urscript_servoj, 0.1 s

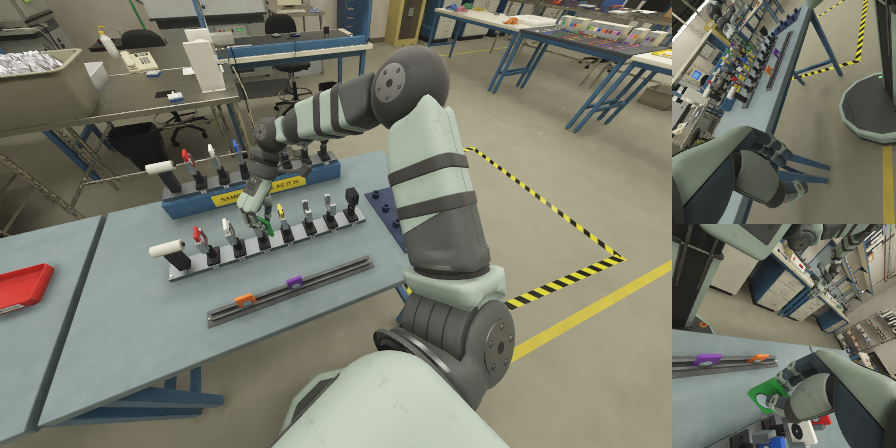R joints 138 22 15 89 -21 -62 -89, 487 -144 186, -1 1 -100, -28 96 1, 4, tips 13 30 104, 20 47 105, 5 46 105, -8 36 47. L joints 157 26 -90 115 -65 -47 -100, 197 482 159, -8 9 -99, -61 79 12, 30, tips 13 -18 104, 17 -60 105, 3 -60 105, -11 -61 103. Torso joints 714. Base. Head -41 50. Camera 112 -49 602, 48 -42 -77, -66 -75 0
servoj([2.4073, 0.3775, 0.2568, 1.5480, -0.3732, -1.0802, -1.5503]) # right
rq_move(242) # right
set_thumb([0.013, 0.030, 0.104]) # right
set_index([0.020, 0.047, 0.105]) # right
set_middle([0.005, 0.046, 0.105]) # right
set_ring([-0.008, 0.036, 0.047]) # right
servoj([2.7408, 0.4606, -1.5642, 2.0105, -1.1325, -0.8238, -1.7484]) # left
rq_move(161) # left
set_thumb([0.013, -0.018, 0.104]) # left
set_index([0.017, -0.060, 0.105]) # left
set_middle([0.003, -0.060, 0.105]) # left
set_ring([-0.011, -0.061, 0.103]) # left
set_torso([0.714])
set_base([0.000, 0.000, 0.0000])
set_head([-0.7152, 0.8796])

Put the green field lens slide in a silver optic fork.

servoj([2.4636, 0.4418, 0.1910, 1.5558, -0.3397, -1.0580, -1.5078]) # right
rq_move(255) # right
set_thumb([0.014, 0.037, 0.102]) # right
set_index([0.019, 0.044, 0.104]) # right
set_middle([0.005, 0.042, 0.103]) # right
set_ring([-0.008, 0.035, 0.047]) # right
rq_move(162) # left
set_thumb([0.012, -0.018, 0.104]) # left
set_middle([0.003, -0.061, 0.106]) # left
set_ring([-0.011, -0.061, 0.102]) # left
set_base([0.000, 0.000, 0.0005])
